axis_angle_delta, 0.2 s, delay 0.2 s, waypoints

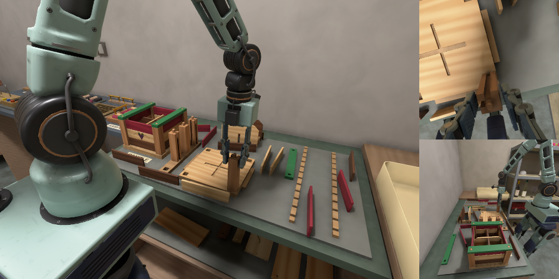R 361 -177 146, 0 1 -100, 0 -100 -1, 39. Base. Camera -140 -348 496, 78 40 -48, 45 -90 -1

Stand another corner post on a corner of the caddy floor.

position: 0.1 0.1 3.1; rotation: -0.94 -0.35 -0.03 0.7
base: 0.0 0.0 0.0
